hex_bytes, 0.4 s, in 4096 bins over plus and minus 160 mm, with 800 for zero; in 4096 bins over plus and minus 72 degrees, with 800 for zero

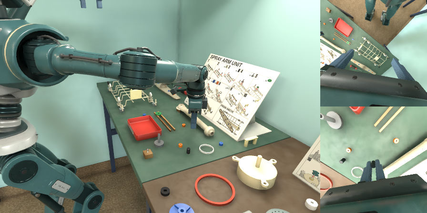R 133 407 712, 1 100 0, 15 0 99, 12. L -291 -27 965, -2 100 1, -76 -2 65, 110. Base. Camera 466, 0 42 91, 100 0 0

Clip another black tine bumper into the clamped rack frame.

A69B4C773800800800FFF800800800800800800000800800800
